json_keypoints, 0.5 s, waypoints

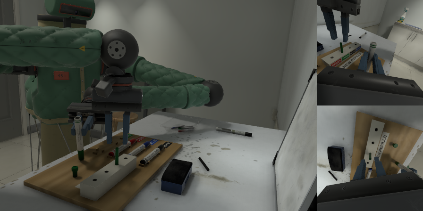R 829 5 112, 0 0 -100, -42 -91 0, 26. L 723 -64 107, 87 -43 -23, -44 -90 0, 15. Base. Camera 1359 -172 320, -86 46 -22, 46 89 5
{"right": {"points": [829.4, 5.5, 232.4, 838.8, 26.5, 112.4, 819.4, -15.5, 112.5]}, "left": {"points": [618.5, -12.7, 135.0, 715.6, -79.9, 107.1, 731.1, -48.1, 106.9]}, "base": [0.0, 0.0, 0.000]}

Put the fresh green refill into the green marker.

{"right": {"points": [829.0, 5.3, 211.1, 836.3, 21.7, 91.1, 821.1, -11.2, 91.2]}, "left": {"points": [618.9, -12.8, 134.7, 719.2, -73.2, 106.6, 728.1, -54.8, 106.5]}, "base": [0.0, -0.1, 0.000]}
